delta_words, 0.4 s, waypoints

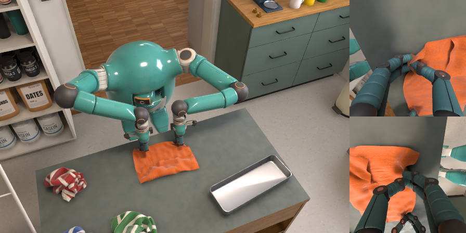R -151 1206 853, 0 100 1, -32 -1 95, 0, tips 0 -3 143, 12 -3 144, -12 0 145. L 15 1227 906, 1 100 -1, 15 -1 -99, 0, tips 0 13 142, 12 1 144, -12 0 142. Base. Camera 2101, -1 76 66, 100 1 0

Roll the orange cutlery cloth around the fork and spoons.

R right 1 up 2 near 2 tipaway 0 open 1t500517490i500489493m500485492 L right 1 up 2 near 2 ccw 1t500484493i500516492m500509496 B500500500
